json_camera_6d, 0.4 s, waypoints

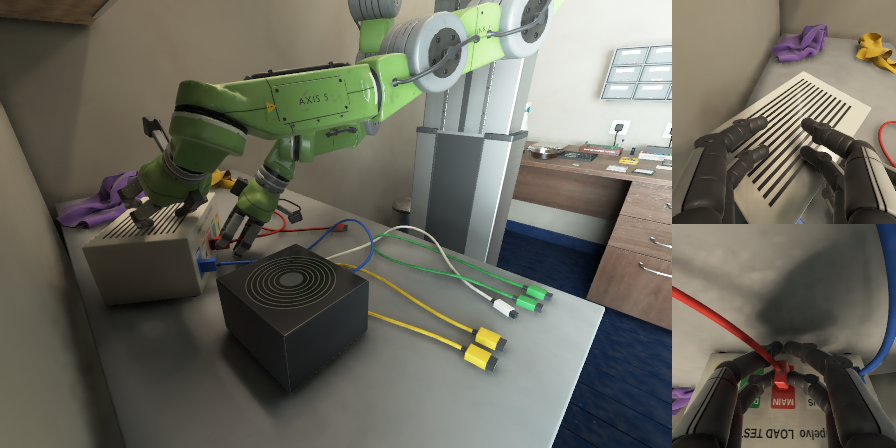R -213 43 612, -58 77 27, 17 43 -88, 0, tips 18 -8 147, 18 8 147, -18 9 142, -18 -13 145. L -300 -28 519, -64 35 69, 60 -34 73, 36, tips 18 26 147, 18 -26 147, -18 -25 147, -18 27 146. Base. Camera 325, -2 -91 -41
{"right": {"position": [-0.213, 0.043, 0.612], "rotation": [0.798, 0.465, 0.383, 0.171, 0.435, -0.884], "gripper": 0.000, "thumb": [0.018, -0.008, 0.147], "index": [0.018, 0.008, 0.147], "middle": [-0.018, 0.009, 0.142], "ring": [-0.018, -0.013, 0.145]}, "left": {"position": [-0.300, -0.028, 0.519], "rotation": [-0.485, -0.875, -0.003, 0.600, -0.335, 0.727], "gripper": 0.036, "thumb": [0.018, 0.026, 0.147], "index": [0.018, -0.026, 0.147], "middle": [-0.018, -0.025, 0.147], "ring": [-0.018, 0.027, 0.146]}, "base": [0.000, 0.000, 0.000]}

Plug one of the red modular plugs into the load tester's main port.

{"right": {"position": [-0.203, 0.044, 0.611], "rotation": [0.815, 0.462, 0.349, 0.110, 0.468, -0.877], "gripper": 0.000, "thumb": [0.018, -0.008, 0.147], "index": [0.018, 0.008, 0.147], "middle": [-0.018, -0.005, 0.137], "ring": [-0.018, 0.004, 0.137]}, "left": {"position": [-0.298, -0.019, 0.525], "rotation": [-0.492, -0.871, 0.000, 0.599, -0.338, 0.726], "gripper": 0.037, "thumb": [0.018, 0.027, 0.146], "index": [0.018, -0.026, 0.147], "middle": [-0.018, -0.025, 0.147], "ring": [-0.018, 0.026, 0.147]}, "base": [0.000, 0.000, -0.001]}
